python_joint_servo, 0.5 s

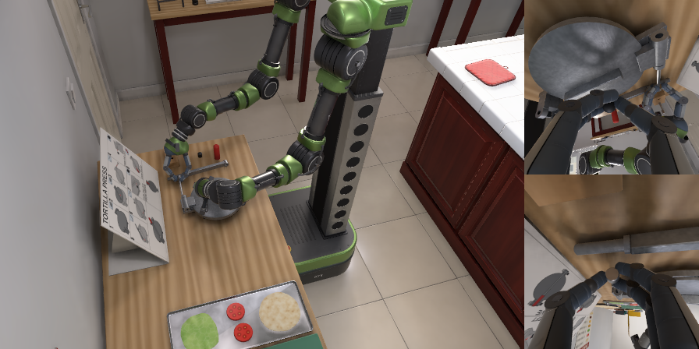R joints -25 15 84 9 -40 -144, 613 112 918, 12 61 -78, -99 4 -12, 7, tips 0 -13 144, 12 13 146, -12 8 146. L joints 26 11 97 63 -92 147, 523 251 971, -9 -61 -79, 86 -45 25, 3, tips 0 12 144, 12 0 143, -12 -16 146. Torso joints 683. Base. Camera 640 1238 2133, -20 -64 -74, -96 28 2
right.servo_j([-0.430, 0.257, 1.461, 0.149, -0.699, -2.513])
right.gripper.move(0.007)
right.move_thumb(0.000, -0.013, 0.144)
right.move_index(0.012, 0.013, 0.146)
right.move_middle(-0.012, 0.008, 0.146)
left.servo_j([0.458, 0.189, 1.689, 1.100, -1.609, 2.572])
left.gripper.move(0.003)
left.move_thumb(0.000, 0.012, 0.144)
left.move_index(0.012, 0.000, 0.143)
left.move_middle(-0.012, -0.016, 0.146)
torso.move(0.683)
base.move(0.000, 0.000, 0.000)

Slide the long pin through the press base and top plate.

right.servo_j([-0.430, 0.255, 1.466, 0.150, -0.701, -2.514])
right.gripper.move(0.000)
right.move_thumb(0.000, -0.001, 0.139)
right.move_index(0.012, 0.000, 0.141)
right.move_middle(-0.012, 0.000, 0.142)
left.servo_j([0.547, 0.494, 1.081, 1.091, -1.447, 2.785])
left.gripper.move(0.000)
left.move_thumb(0.000, 0.001, 0.140)
left.move_index(0.012, 0.004, 0.141)
left.move_middle(-0.012, 0.000, 0.139)
